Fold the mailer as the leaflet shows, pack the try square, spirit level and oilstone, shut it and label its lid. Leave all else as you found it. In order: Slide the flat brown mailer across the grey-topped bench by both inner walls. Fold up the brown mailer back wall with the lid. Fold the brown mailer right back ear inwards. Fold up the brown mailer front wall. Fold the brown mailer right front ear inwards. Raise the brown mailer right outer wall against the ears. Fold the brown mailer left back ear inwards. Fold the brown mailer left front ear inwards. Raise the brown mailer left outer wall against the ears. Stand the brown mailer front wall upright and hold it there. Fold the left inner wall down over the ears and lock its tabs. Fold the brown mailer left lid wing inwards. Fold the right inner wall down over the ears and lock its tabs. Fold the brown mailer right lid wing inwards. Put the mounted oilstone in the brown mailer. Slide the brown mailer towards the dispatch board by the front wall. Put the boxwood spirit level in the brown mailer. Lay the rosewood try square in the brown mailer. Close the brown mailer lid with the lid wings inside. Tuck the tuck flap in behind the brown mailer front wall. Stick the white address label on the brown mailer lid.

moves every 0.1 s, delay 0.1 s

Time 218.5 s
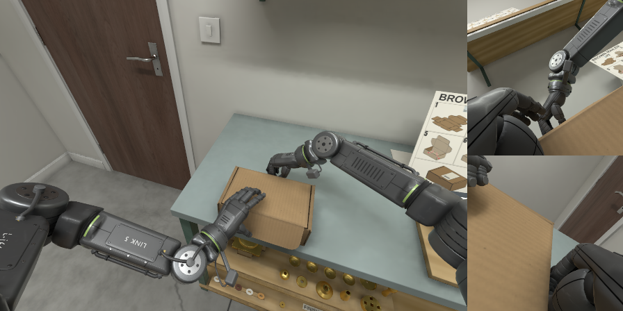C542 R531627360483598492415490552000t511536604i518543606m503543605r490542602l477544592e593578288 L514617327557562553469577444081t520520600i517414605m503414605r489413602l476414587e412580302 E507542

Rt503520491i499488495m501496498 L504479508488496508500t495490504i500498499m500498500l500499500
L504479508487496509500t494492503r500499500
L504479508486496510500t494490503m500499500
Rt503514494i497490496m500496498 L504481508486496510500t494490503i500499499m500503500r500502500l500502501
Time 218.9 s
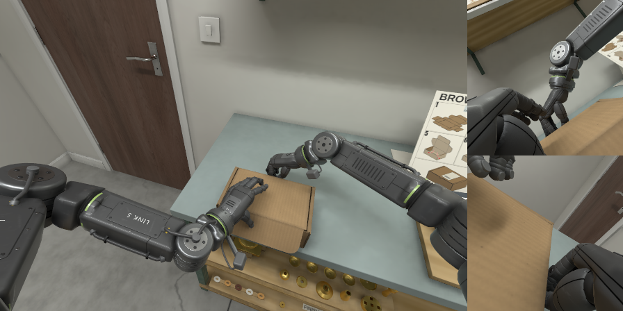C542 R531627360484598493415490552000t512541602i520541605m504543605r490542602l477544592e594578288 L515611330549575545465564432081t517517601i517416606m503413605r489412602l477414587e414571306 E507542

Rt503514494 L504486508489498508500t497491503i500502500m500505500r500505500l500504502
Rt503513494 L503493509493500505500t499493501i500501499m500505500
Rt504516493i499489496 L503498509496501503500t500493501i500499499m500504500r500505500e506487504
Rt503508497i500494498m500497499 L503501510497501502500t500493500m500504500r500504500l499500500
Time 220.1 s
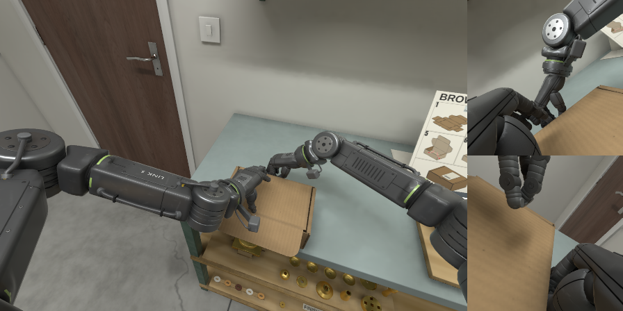C542 R531627360484598493415490552000t510538603i518540605m503544605r490542602l477544592e594578288 L517610336536589528458542420076t514509603i517421607m504421605r490421602l477422590e419561310 E507542

L500511499
L500512500504500498500
Ri501501501 L501512500
Rt501502499
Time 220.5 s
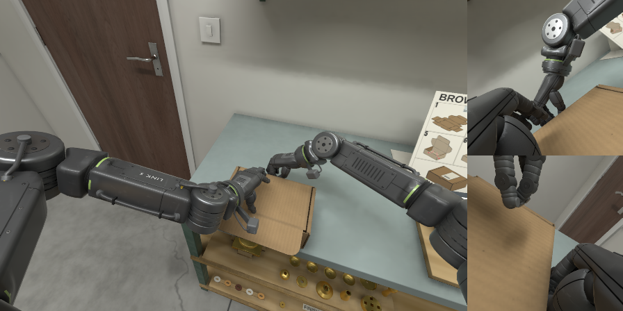C542 R531627361484598493415490552000t510538603i518540605m503544605r490542602l477544592e594578289 L517611336537589528458543420073t514506604i517421607m504421605r490421602l477421590e418562310 E507542

L502511502
Rt500501499i501501500
hold
hold
L502509503498499502500t498491502
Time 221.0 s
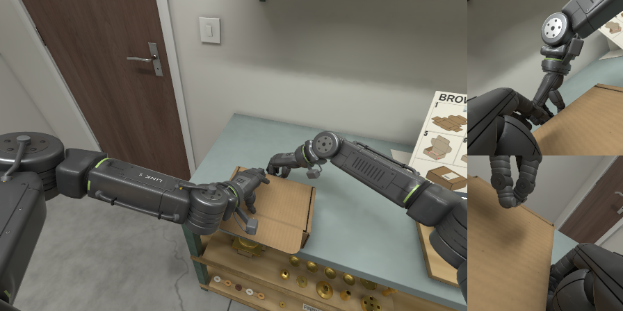C542 R531627361484598493415490552000t510538602i519541605m503544605r490542602l477544592e594578289 L517611335537589528458543420071t514505604i517421607m504421605r490421602l477421590e418562310 E507542

L503508502492499505500t498494501m500499500r500498500l500498499e509489505
L503506502487499508500t498498500i501495498m500497500r500497500l500497499
L502503501485500509500t498499500i501494498r500496500
L501500499484500509500l500497499
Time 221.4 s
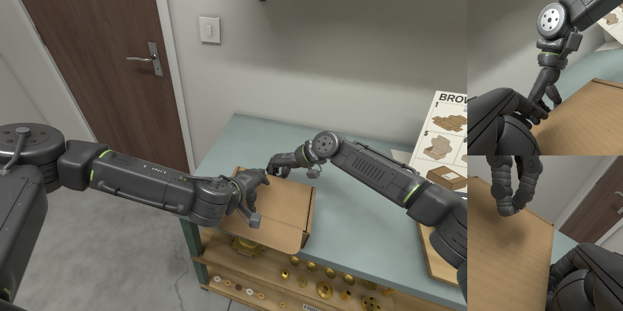C542 R531627360483598493415490552000t510538602i519541605m503544605r490542602l477544592e593578288 L517612335530594517456529415072t514505604i517420607m504419605r489419602l477419589e421555312 E507542

L500497498484500509500m500499500r500499500
Rt500501500 L499495497483500509500
L499495496483500509500t499503500m500496500r500497500l500497499
L497496492486500508500e510480501
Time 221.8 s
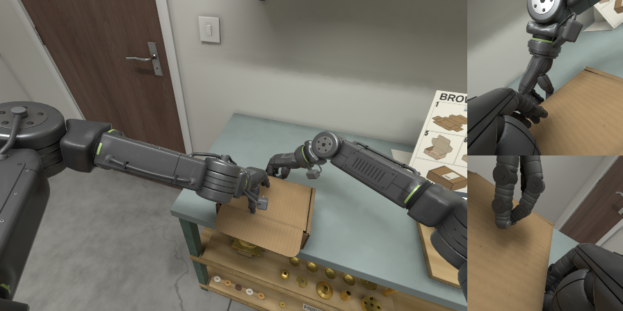C542 R531627360483598492415490551000t511538602i519542605m503544605r490542602l477544592e594578288 L516612334519598497454507412072t512503604i518419607m503418605r489417602l477418589e425548312 E507542

L495498486489500505500t500504500i500495499r500497500e506487500
L493499482492499503500t500505498i500493498m500496500r500496500l500497498e501492499
L493500481m500497500r500497500l500498499
L492503481502499499500t500506498i500494498m500494499r500494498l500495497
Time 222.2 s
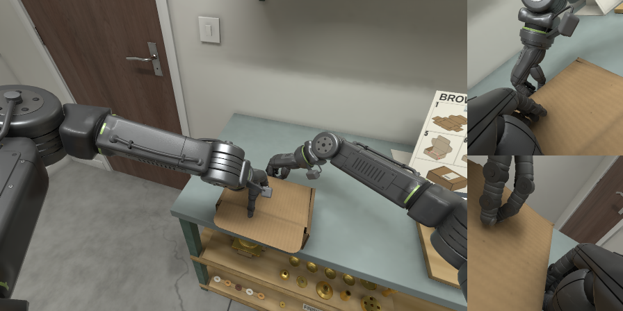C542 R531627360483598492415490551000t511538602i520542605m503544605r490542602l477544592e594578288 L515612329513598484454492411081t512511603i518413605m503410605r489412602l477413586e425544312 E507542

L492506482508499496500t501501500i500497499m500499500r500497499l500498499
L494509485514499493500t501503499i500496498m500498499r500496498l500497498
Ri500499500 L496511490518500491500r500498499l500497498
L498513493520500489500t500502499
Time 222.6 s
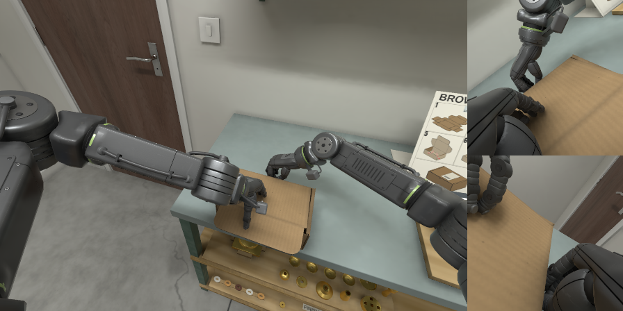C542 R531627360483598492415490551000t511538602i520542605m503544605r490542602l477544592e594578288 L513613325518598495455503411081t513513602i518410604m504406604r489408601l477410585e421550311 E507542

Re498502501 L498513495521500489500t499500500i500498499m499502500r500501501l500501500e490535497
L499511496520501489500t499499500i500498499r500501501l500501501e491533496
L499509497520501489500t500496502i500502501m500503502r500502501l500504503e491531495
L500507499520502488500t500495502m500504502r500505501
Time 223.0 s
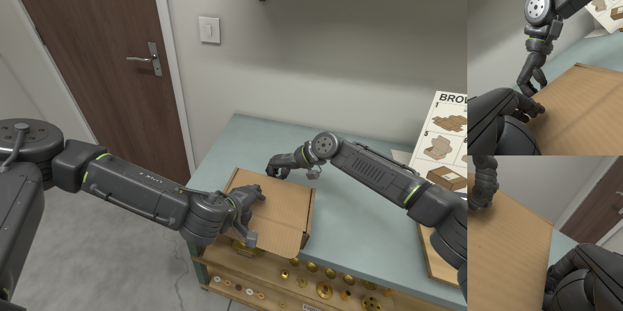C542 R531627360483598492415490551000t511538602i520541605m503544605r490542602l477544592e594578288 L513617324530594517457529415081t513514602i518412604m503408604r489408601l477410584e418560310 E507542

Ri499500500 L499506500520502488500t500494502i500503500m500505501r500505501l500504503
L500504501518503489500t500494502i500502500m500505500l500503502
L500500502515503491500i500503500m500505500r500505500l500503502
Ri500499500 L501496504510503494500r500504500
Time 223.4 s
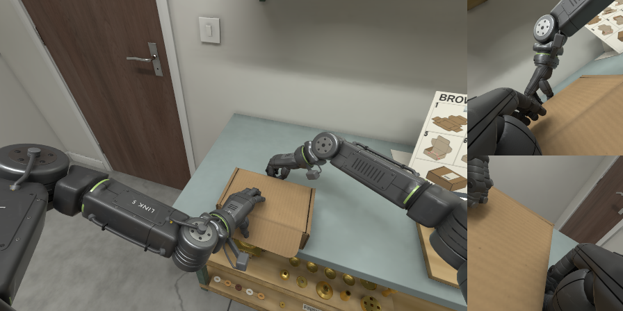C542 R531627360483598492415490551000t510538602i519541605m503544605r490542602l477544592e594578288 L513618325543583536460553426081t513512603i518416605m503414605r489414602l477415588e415570308 E507542

L502492505506502496500t499494502i500502500m500504500r500504500l500502501
L503489506503501499500
L503485506501500500500i500501500
L503483507498500502500t499496501i500501500e503481505
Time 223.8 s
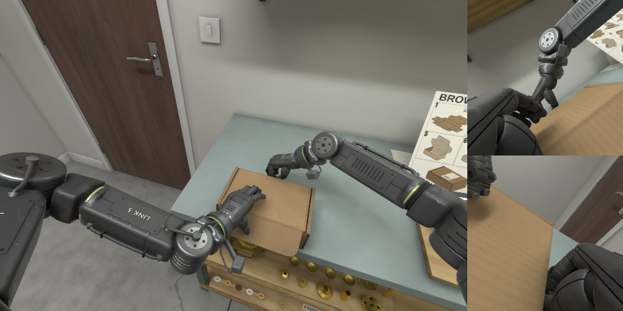C542 R531627360483598492415490551000t510538602i519541605m503544605r490542602l477544592e594578288 L514615327545580539460557429081t514513602i517418605m503418605r489417602l477417588e414569307 E507542

L503483507495499503500t499490503i500504501m500502501
L503487505496499503500t499483504i500508501m500504500
L502493502t499476504i500511501m500506500
Lt499478503
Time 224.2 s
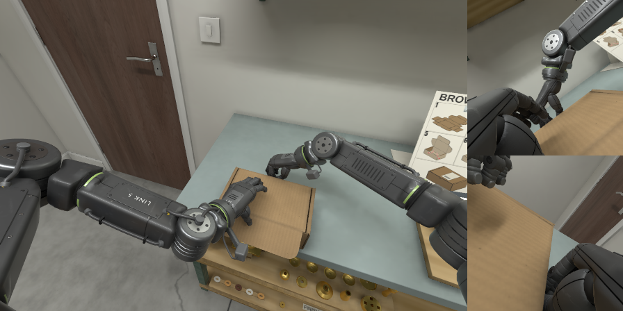C542 R531627360483598492415490551000t510538602i519541605m503544605r490542602l477544592e593578288 L514611328542583535459553426062t513499606i517426606m503422605r489417602l477417589e415563309 E507542

Lt499505498i500493499m500496500
Lt499513497m500495500
Lt499516496i500491499
Lt500511496
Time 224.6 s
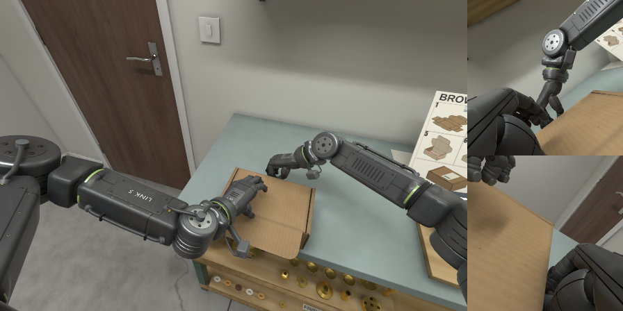C542 R531627360483598492415490551000t510538602i519541605m503544605r490542602l477544592e594578288 L514611329542583536459553426070t512502605i517420605m503419605r489417602l477417589e415563309 E507542

L500500499499500501500t500510497i500496500m500497500r500498500l500499499
L499501498495500503500i500497500
L499502496490499506500t500504500
L499503494486498508500t500501501l500499500
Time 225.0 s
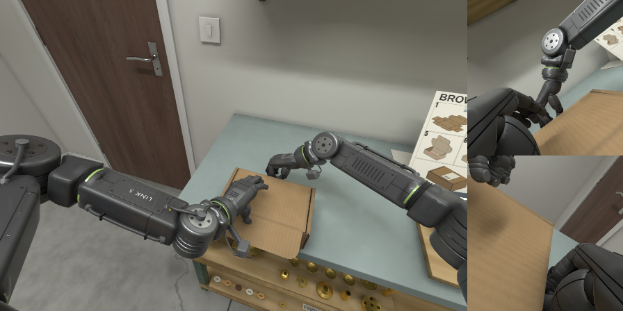C542 R531627360483598492415490551000t510538602i519541605m503544605r490542602l477544592e594578288 L514611328540585533458549424081t513511602i518416605m503416605r489416602l477417588e416561309 E507542

L499504493484498509500t500499501
L499504494484498510500t500497501e510478506
Re499499501 L498504494485498509500t500503499i500495499m500494500r500494500l500496498e511478505
L498507494i500494499m500493500
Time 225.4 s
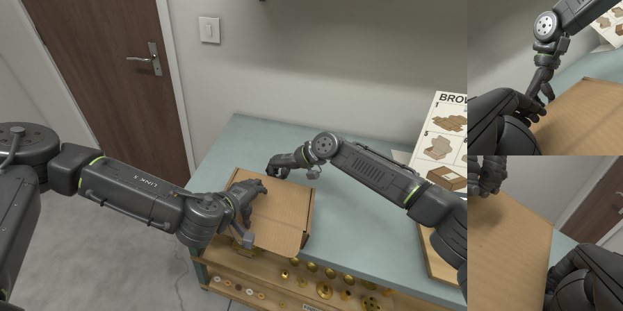C542 R531627360483598492415490551000t510538602i519541605m503544605r490542602l477544592e593578288 L514613326530594517455530416081t513510603i518415605m503416605r489415602l477416588e419555311 E507542

L497510493497499502500
L497512493502499499500t500502499r500498500
L497513493505499497500t500502499i500498499m500499499r500499499l500499499
L498513494509500494500
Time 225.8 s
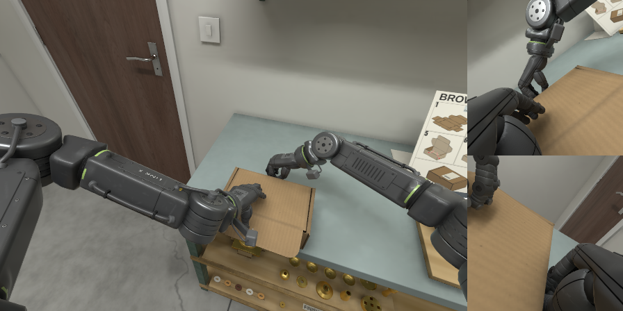C542 R531627360483598492415490551000t510538602i519541605m503544605r490542602l477544592e594578288 L513617324528595515456526414081t513514602i518412605m503409605r489409602l477412586e419557311 E507542

L498512495515501491500t500501500
L498511496519501489500t500499500e493533493
L498511497520501488500t500501500i500495498m500498500r500498499l499496497e493535491
L499510498519501489500m500498499
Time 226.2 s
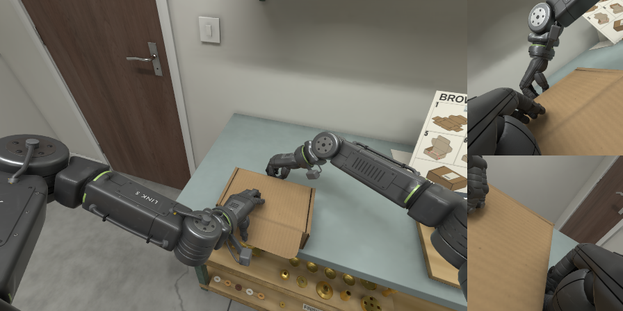C542 R531627360483598492415490551000t510538602i519541605m503544605r490542602l477544592e594578288 L512620323537588529459543420081t513515602i517412605m503409604r489409601l477414586e417567309 E507542

L500511499517502490500t499500499
L500510499515502491500e493531488
L500511499514502491500r500499500e492533485
L500511501514502491500t500503497i500493496m500497498r500496498l499493495
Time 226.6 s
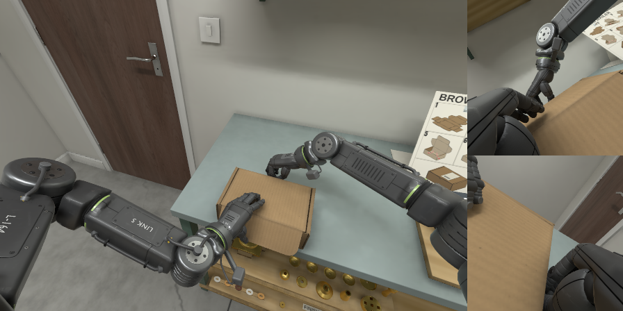C542 R531627360483598492415490551000t510538602i519541605m503544605r490542602l477544592e594578288 L513623323548576544463563431081t514516600i517410604m503407603r489407600l477412586e415577305 E507542

L501510502514502491500
L500508502513503492500t500501499r500498499
L500507501511503493500t497499500l500498498e498518491
L500505501508502495500t499498500e498514492
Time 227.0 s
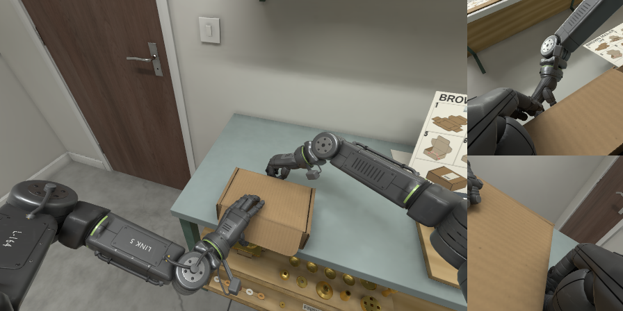C542 R531627360483598492415490551000t510538602i519541605m503544605r490542602l477544592e594578288 L513626324555565552468574441081t515519598i517406602m503404602r489404599l476407582e414585301 E507542

Lt497498500
Lt501498501l499497498
Lt499499501
Lt502499501l499498498
